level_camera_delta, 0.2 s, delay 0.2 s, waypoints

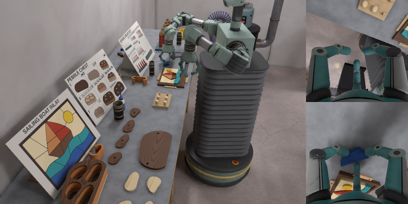R 114 966 1994, -1 100 0, 96 1 -26, 42, tips 0 -29 133, 25 14 133, -25 14 133. L 192 757 1407, 0 100 0, -63 0 78, 33, tips 0 24 133, 21 -12 133, -21 -13 133. Base. Camera 981, 0 55 83, 100 0 0

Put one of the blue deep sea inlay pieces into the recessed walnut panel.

R499500500500501499486t500506500i493496500m507496500 L499500501500500500501t500501500i500500500m500500500 B500499501
